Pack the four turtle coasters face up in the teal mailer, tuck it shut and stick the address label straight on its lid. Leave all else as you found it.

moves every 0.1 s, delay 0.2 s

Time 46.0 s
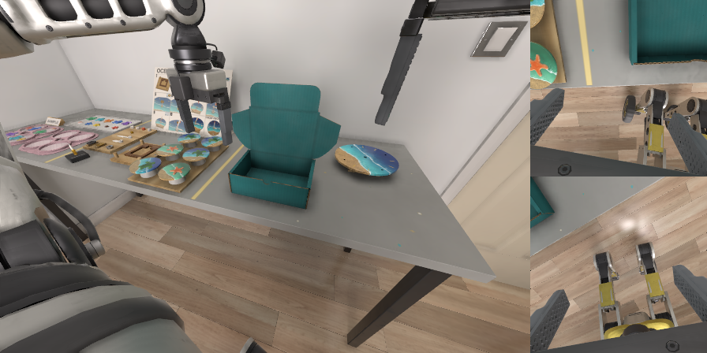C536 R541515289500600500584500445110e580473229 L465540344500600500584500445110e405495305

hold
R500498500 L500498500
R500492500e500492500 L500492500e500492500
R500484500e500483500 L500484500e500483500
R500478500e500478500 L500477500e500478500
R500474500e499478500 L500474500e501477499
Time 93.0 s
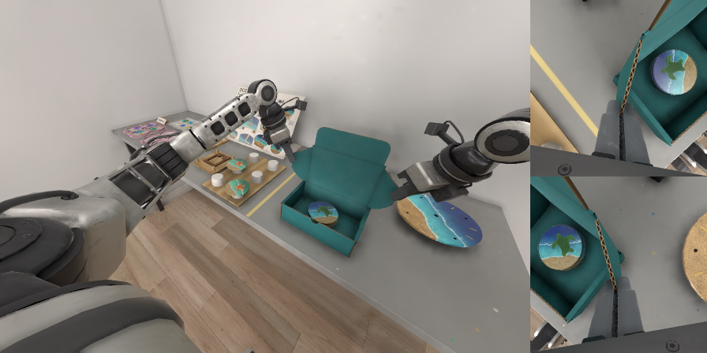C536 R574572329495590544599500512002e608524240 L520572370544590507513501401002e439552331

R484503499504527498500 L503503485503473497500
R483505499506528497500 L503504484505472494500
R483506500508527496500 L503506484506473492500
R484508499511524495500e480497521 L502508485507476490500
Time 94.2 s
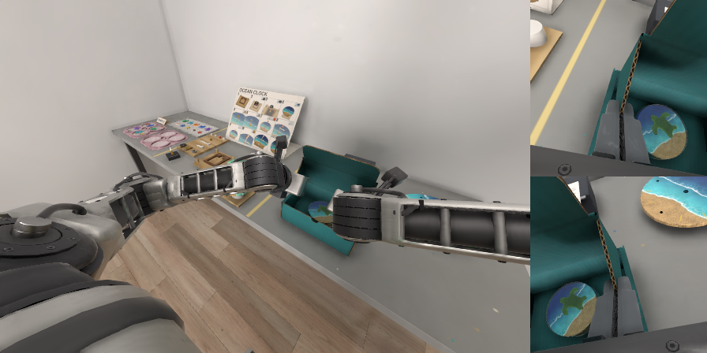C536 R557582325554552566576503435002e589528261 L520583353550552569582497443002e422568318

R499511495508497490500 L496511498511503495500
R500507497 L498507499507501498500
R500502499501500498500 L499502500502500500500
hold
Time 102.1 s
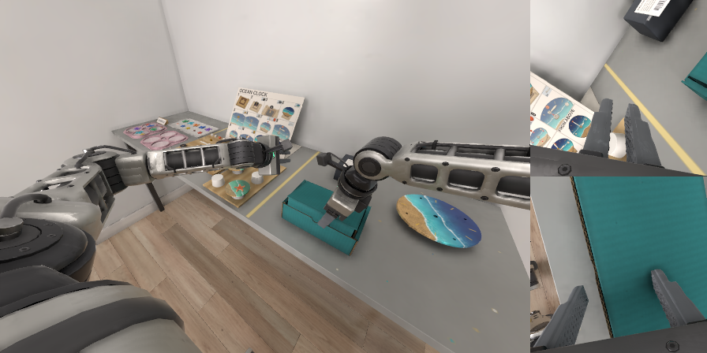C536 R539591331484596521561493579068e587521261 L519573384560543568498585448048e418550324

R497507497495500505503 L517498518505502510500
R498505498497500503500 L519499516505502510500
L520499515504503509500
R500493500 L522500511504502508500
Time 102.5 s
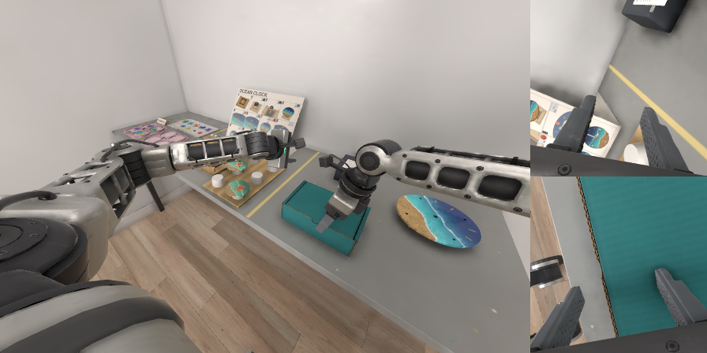C536 R538593330478597514561503579075e587525262 L526573391556546569484588454048e428549329

R500481500500499500460 L526501507504502507500
R508471497503493498460e507482492 L530502500502502505500
R519470493508485495460e516478484 L533502493501501503500
R529477490513478492460 L535504488501500502500
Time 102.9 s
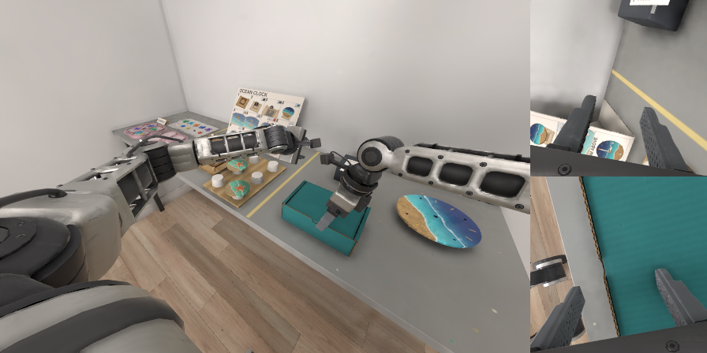C536 R538588329478597513560503580058e588521260 L536573395553549569472587460048e441549332

R535485488516473491466 L535504485
R537489488517470490500 L534504484
R537489487517469489500 L533505484
R536489487517470489500e528499461 L533505484
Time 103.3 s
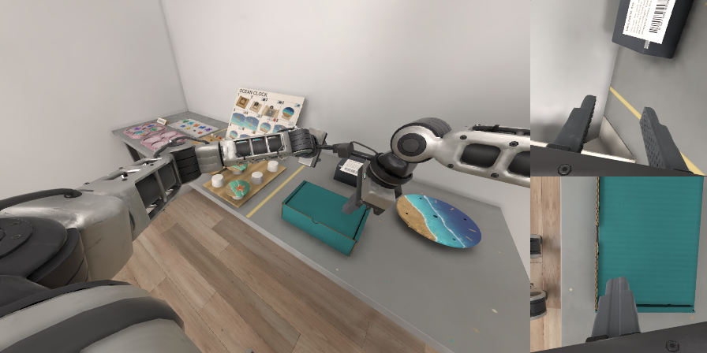C536 R552579325482595526528479594000e601517248 L552575390553549569470587461048e455551333

R535490487517471489500e525501460 L534505484
R530492489514475490500 L531504485
R522494492510482493500 L527503487
R512496496506489496500 L517502492
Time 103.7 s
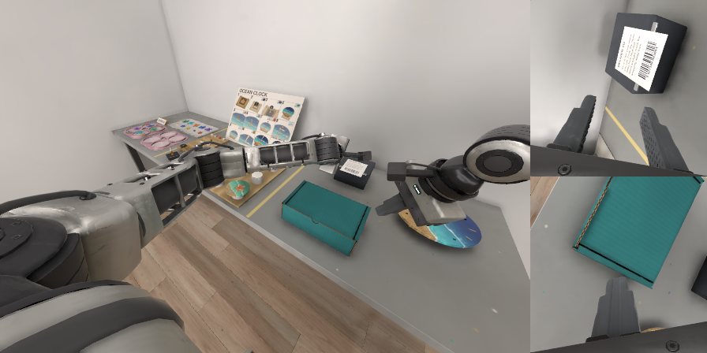C536 R567574319483589542481455587000e611518231 L566577383553549569470587461048e468553331

hold
hold
hold
hold
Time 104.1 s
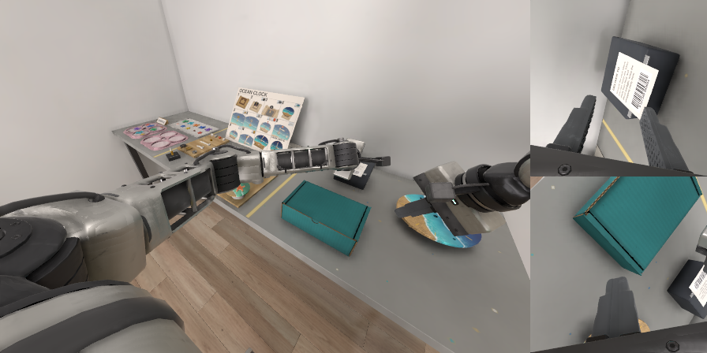C536 R572573318481586547467450580000e614519227 L572578380552549569470587461048e472553329

hold
R500499500 L500500499
hold
hold
hold
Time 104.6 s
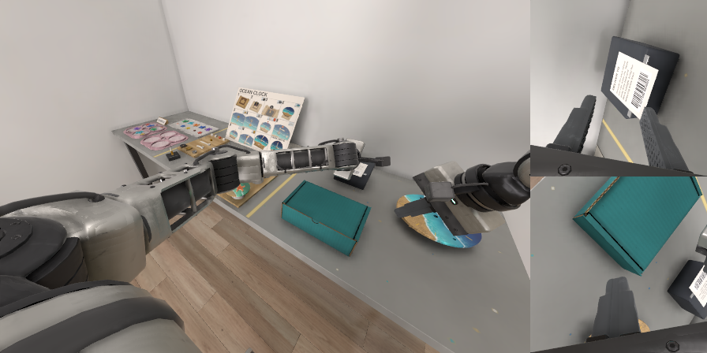C536 R572573318481587546467450580000e613519227 L572578380553549569470587461048e472553330

L503511503499500501500
L505521506498500501500
L508523509498501501500
L509519512499501501500
L510516513
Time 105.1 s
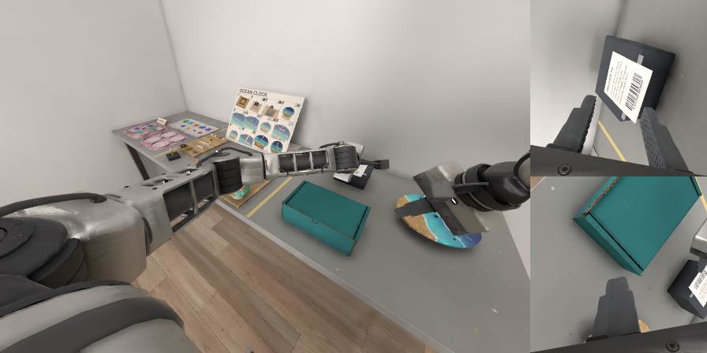C536 R572573318481587546467450580000e613519227 L574584382552551568469586459048e475555328

L510512512
L507507508
L503503504
L501501502
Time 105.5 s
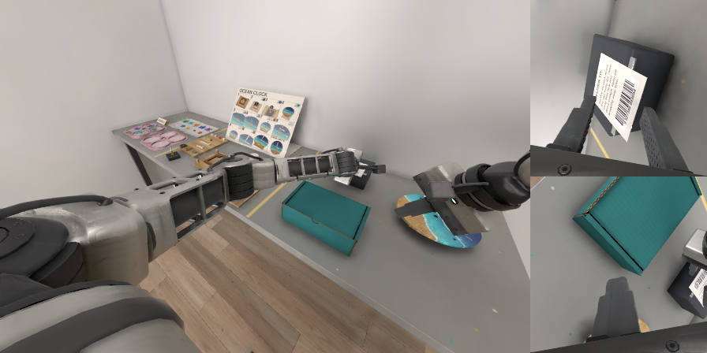C536 R572573318481587546467450580000e613519227 L578590387552552568468585459048e482556325

hold
hold
L500500500500500500460
L500500500500500500460
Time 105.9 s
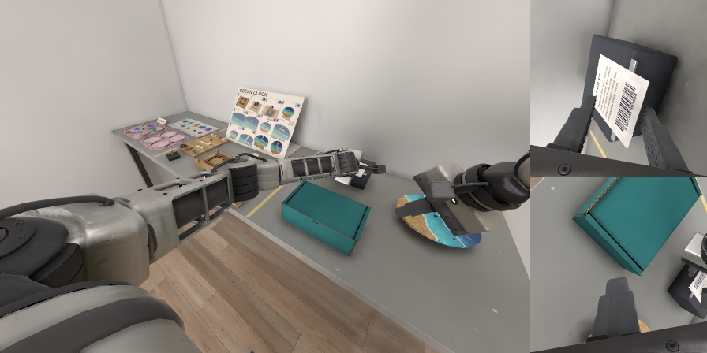C536 R572573318481587546467450580000e613519227 L579590388552552568468586459048e483555325

L500500500500500500469
hold
hold
hold
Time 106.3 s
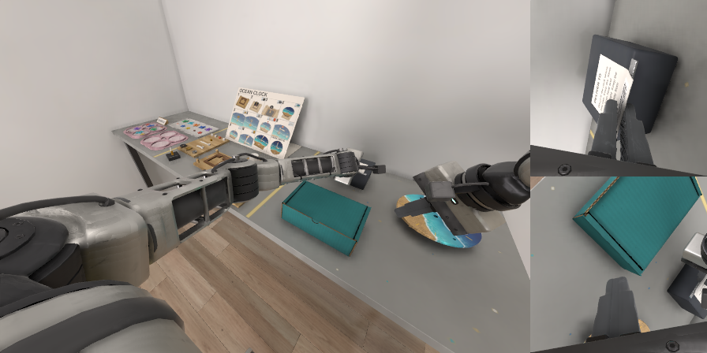C536 R572573318481587546467450580000e613519227 L579590388552552568468586459000e483555325

hold
hold
L499498499
L497490496e494493505
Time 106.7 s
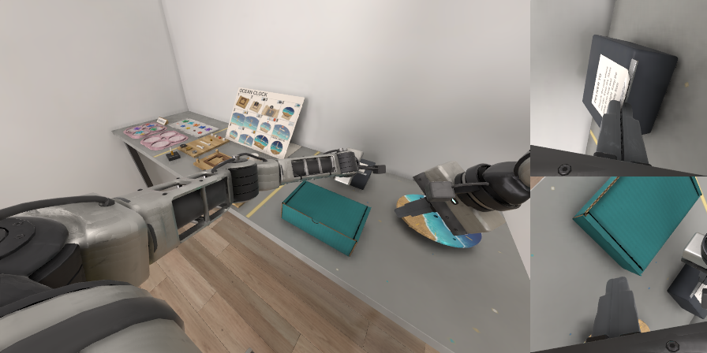C536 R572573318481587546467450580000e613519227 L579590388552552568468586459000e483555325

L494481492
L491476490
L489477487
L483482480502500499500
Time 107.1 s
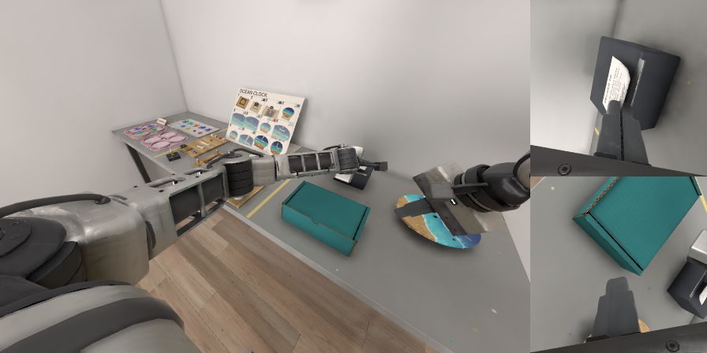C536 R572573318481587546467450580000e613519227 L576584385552552568468586459000e478553328

L477489472503500498500
L472496466504500497500
L469500463504500496500
L468503462504500496500
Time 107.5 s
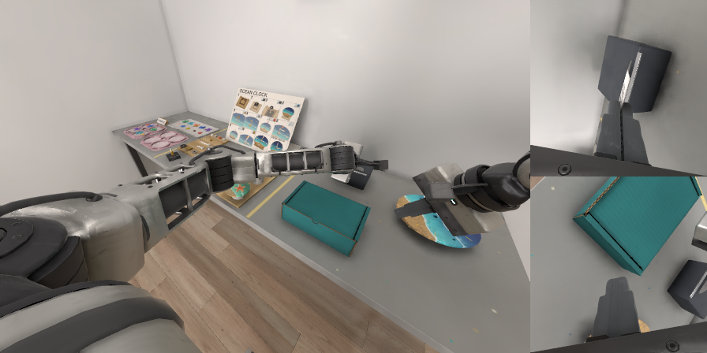C536 R572573318481587546467450580000e613519227 L567578373554547570471588463000e465555331

R499501501 L469503463505500497500e469510499
R495503509 L469503462505500497500e471509498
R491505518 L468503462504500497500e473511495
R488506524 L468503463504500496500e474510494
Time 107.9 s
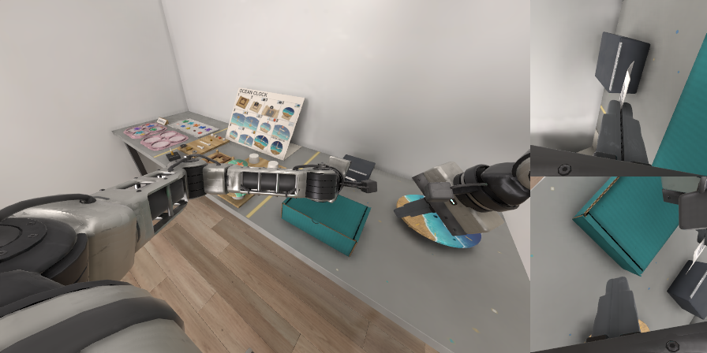C536 R571573319481587546467450580000e613519229 L553578357556539573476592469000e451559330

R487507527 L470503464504500496500
R487508528 L476502470504500498500
R487508528 L483501479503500499500
R488507524500501500500 L492501489
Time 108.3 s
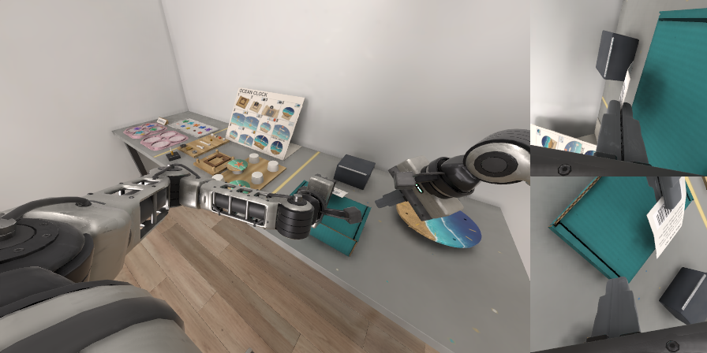C536 R565576330481587546467450580000e607521240 L540579341558532575480595475000e441564327

R490505519
R495503511 L500501500
hold
hold
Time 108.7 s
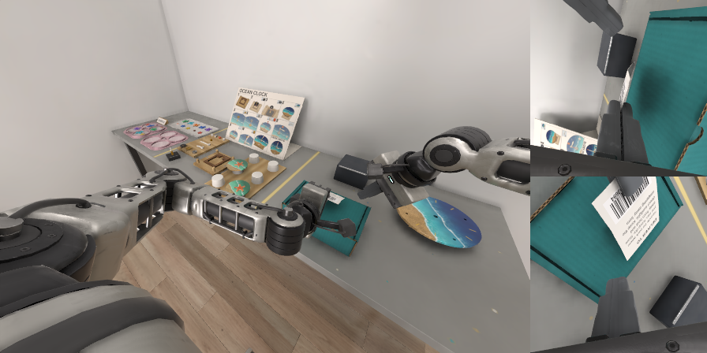C536 R561579339481587546468450581000e601523248 L538579339558531575481595476000e440565327

hold
R492503508e492499509 L500507500
R483507517e484501517 L499514499500500499500
R476510524500499500500e476505525 L499518498
R475512525 L499518498
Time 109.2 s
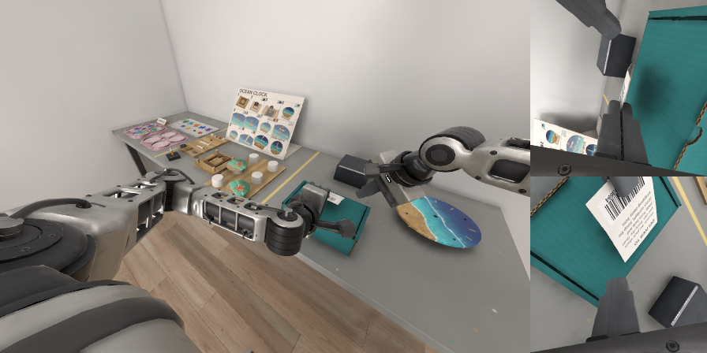C536 R559580341481587546468450580000e598523252 L538581339558531575481595476000e439566326

R478516521 L499517498
R483520516 L499515499
R490520510 L500509499
R496517504
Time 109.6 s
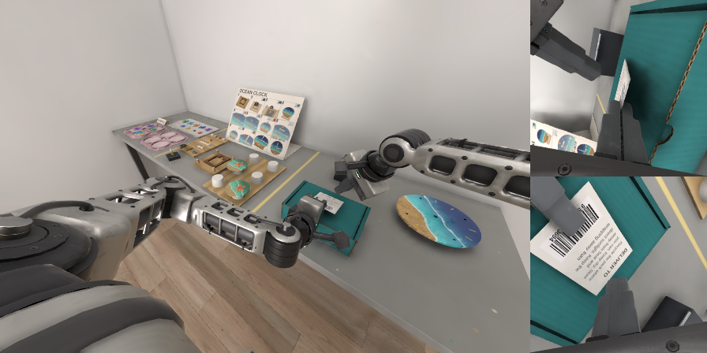C536 R549586351481587546467450580000e588529261 L537589338559531575482595476000e439569324

R499514501
R499512500
R500507500
R500507500
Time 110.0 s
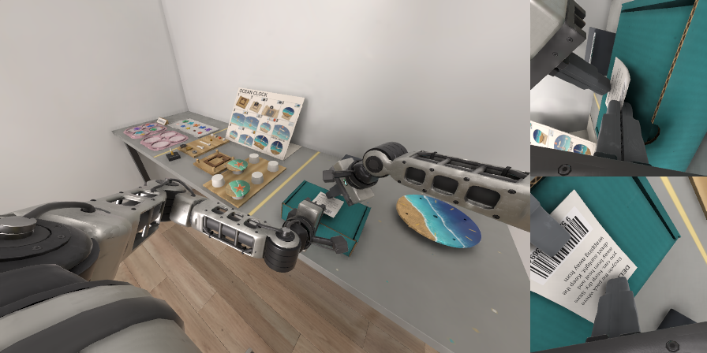C536 R547593353481586546467450580000e586532263 L537590338558531575481595476000e439569324

hold
hold
L500500500500500500510
hold
hold
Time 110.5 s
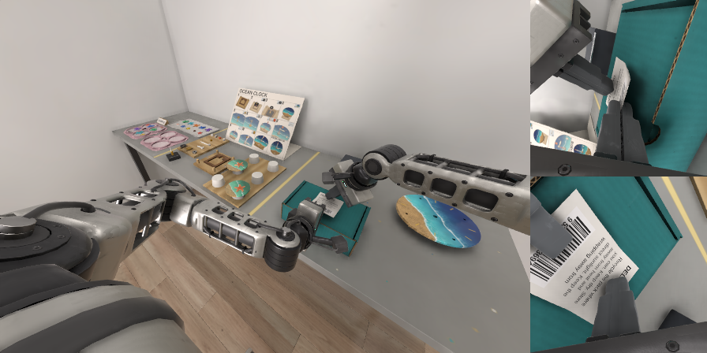C536 R547593353481586547467449580000e586532262 L538590338558530575481595476009e439570324

hold
L496497495
R500507500 L490490488
R500508500 L484485485
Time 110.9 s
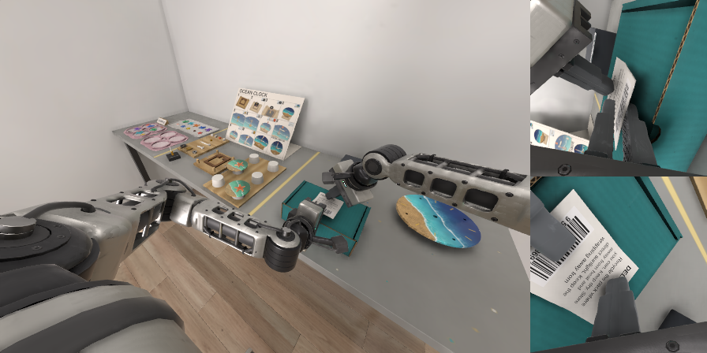C536 R547593353481586547467449580000e586532263 L536589336559530575481595476010e438570324

L479483485
R499503500 L474485496500499500540e479486502
R498495498 L468489517500499501540e462475500
R494491492 L465493532500500500540e450468494
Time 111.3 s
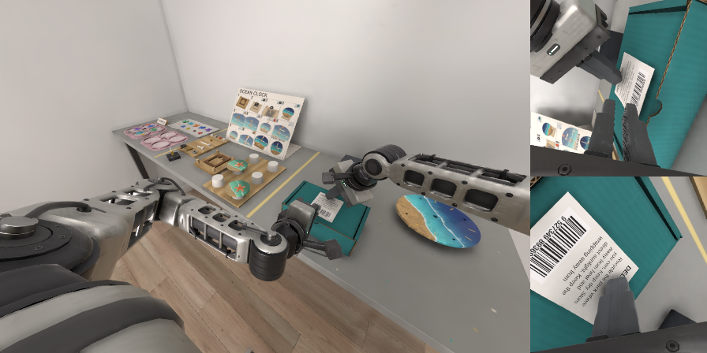C536 R547593353481586546467450580000e586532262 L526582332558531575481595476042e432566324

R487493484 L464494536500500500530
R487503482e505491497 L469495533
R493512490 L476497527
R498514497 L484499518
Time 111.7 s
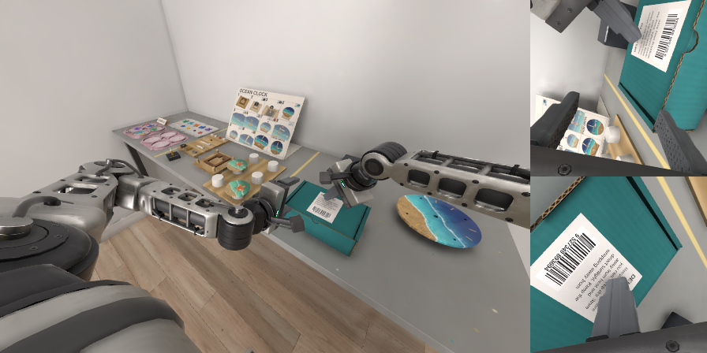C536 R542592347481587546467450580000e588529261 L512580347558531576481595476080e412553320

R499510499
L499501502
hold
R499503499
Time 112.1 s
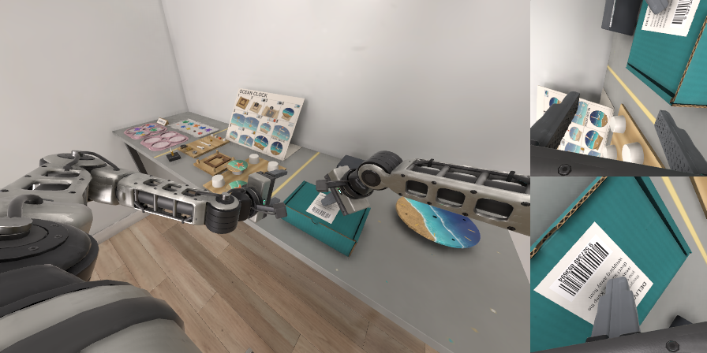C536 R542594347481586547467449579000e589529261 L509580350558531576481595476080e407549318

R498494498
R493490491
R486492482500500500500
R487503482 L500499500
R492514490
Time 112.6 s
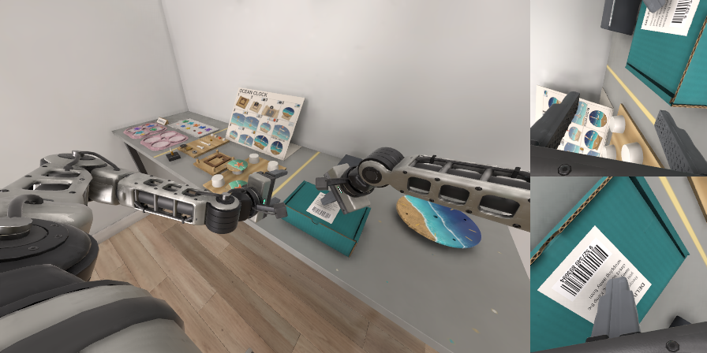C536 R540591344481587546467450580000e590527259 L509580350558531576481595476080e407549317

R497516497
R499510500
Re497500502
hold
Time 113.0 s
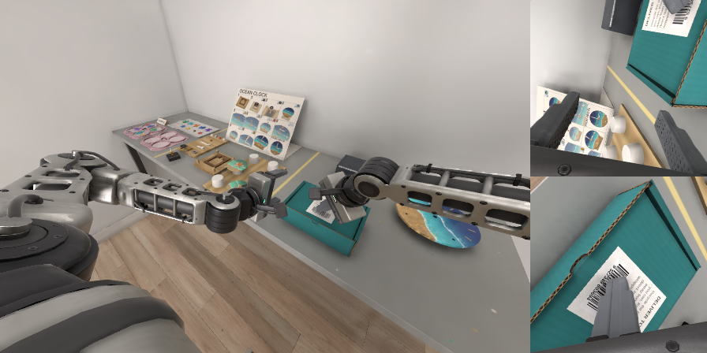C536 R537594340481586547467449580000e590528260 L509580350558531576481595476080e407549318

R499502499
R499489499
R502475494499500500540
R510464485500500500540
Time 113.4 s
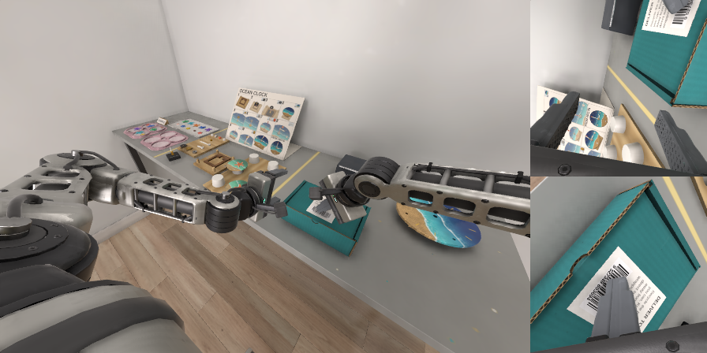C536 R537592339481587546467450580000e590525259 L509580350558531576481595476080e407549317

R518466475500500500540
R524471467500500500540e527479468
R527475463e528482463
R528476462e528487459
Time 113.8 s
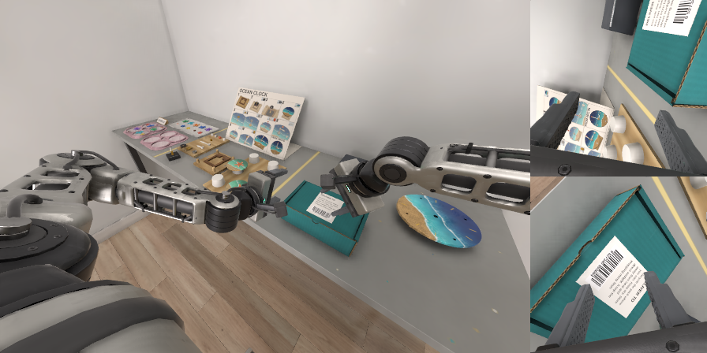C536 R542579332481587547467450580071e599517249 L509579350558531576481595476080e407549317

R525480465e523492462
R520484473e516493469
R513490483
R506496493
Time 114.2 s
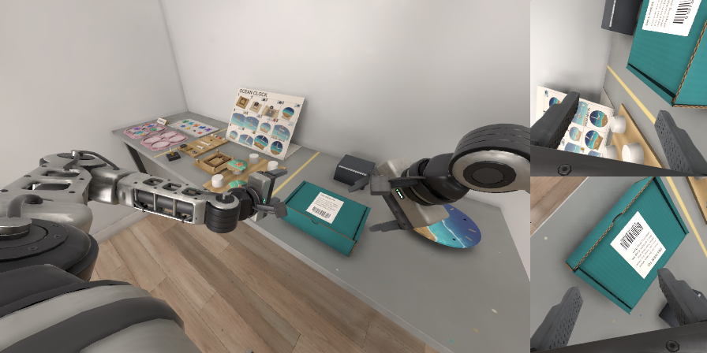C536 R554569316481586547467450580080e609512233 L509580350558531576481595476080e407549318

hold
hold
L495493504
L490484510
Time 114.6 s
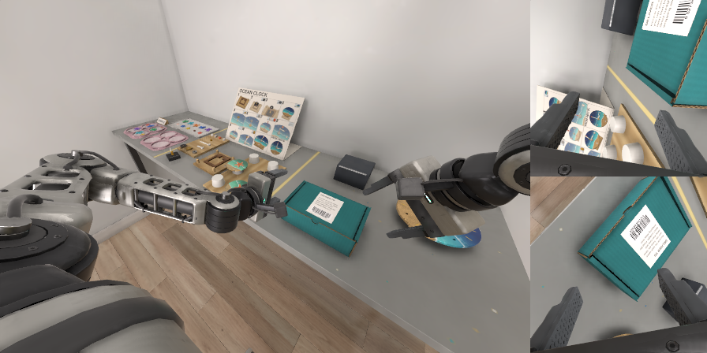C536 R556568313481587546467450580080e610512231 L509580350558531576481595476080e407549317

L485477515
L482473517
L484476514
L489483510
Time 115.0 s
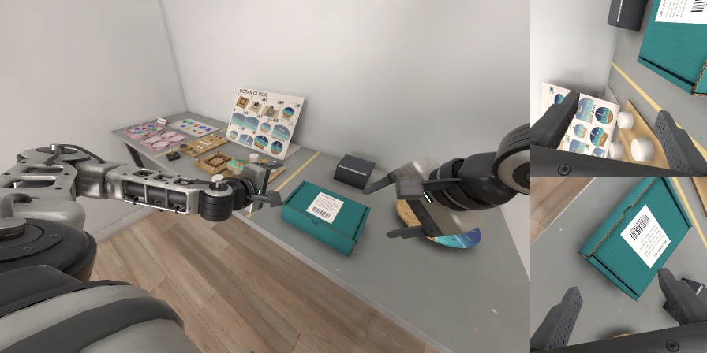C536 R556568313481587546467450580080e610512231 L504572355558531576481595476080e400541313

R500500500 L494491506
hold
hold
hold
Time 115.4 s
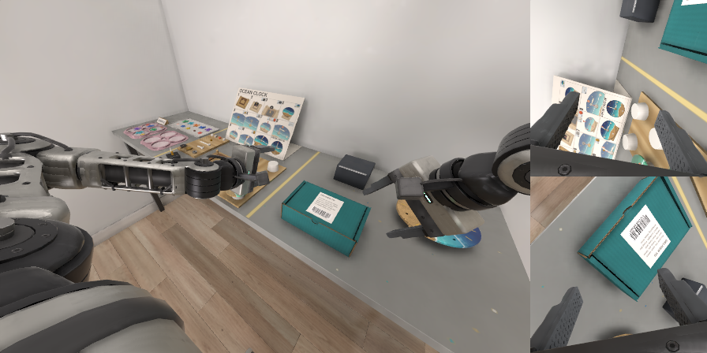C536 R556568313481587546467450580080e610512231 L500566359558531575481595476080e397537310

hold
hold
hold
hold
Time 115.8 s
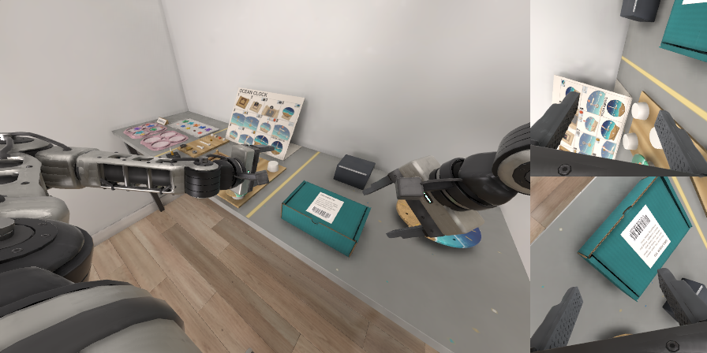C536 R556568313481587546467450580080e610512231 L500566359558531576481595476080e397537310

hold
hold
hold
hold
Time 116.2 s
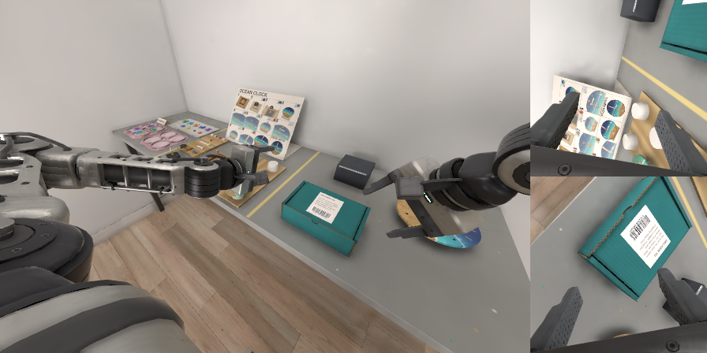C536 R556568313481587546467450580080e610512231 L500566359558531576481595476080e397537310

done
